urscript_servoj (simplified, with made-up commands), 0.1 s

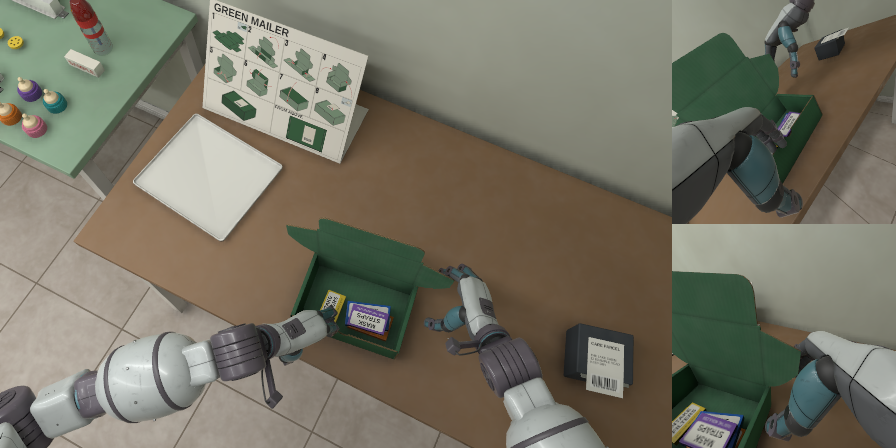R joints 54 55 -65 100 54 -32 53, 706 -184 141, 5 50 -86, 99 6 9, 80, tips 21 8 153, 30 109 155, 6 108 155. L joints 28 35 -45 121 24 -70 25, 528 40 95, 3 -3 -100, -86 51 -4, 80, tips 21 -7 153, 30 -107 155, 6 -109 154. Torso joints 561. Base. Camera 339 -93 1260, 37 14 -92, 37 -93 0
right: servoj([0.9341, 0.9567, -1.1269, 1.7434, 0.9348, -0.5531, 0.9307])
right: rq_move(83)
right: set_thumb([0.021, 0.008, 0.153])
right: set_index([0.030, 0.109, 0.155])
right: set_middle([0.006, 0.108, 0.155])
left: servoj([0.4856, 0.6077, -0.7820, 2.1114, 0.4191, -1.2233, 0.4398])
left: rq_move(83)
left: set_thumb([0.021, -0.007, 0.153])
left: set_index([0.030, -0.107, 0.155])
left: set_middle([0.006, -0.109, 0.154])
set_torso([0.561])
set_base([0.000, 0.000, 0.0000])

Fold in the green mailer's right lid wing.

right: servoj([0.8807, 0.9974, -1.1003, 1.8199, 0.8660, -0.5559, 0.9940])
right: rq_move(81)
right: set_thumb([0.021, 0.007, 0.153])
right: set_index([0.030, 0.108, 0.154])
left: servoj([0.4962, 0.5996, -0.7888, 2.0910, 0.4359, -1.2452, 0.4356])
left: rq_move(79)
left: set_thumb([0.022, -0.007, 0.153])
left: set_index([0.030, -0.116, 0.155])
left: set_middle([0.007, -0.105, 0.155])
set_base([0.000, 0.000, -0.0004])
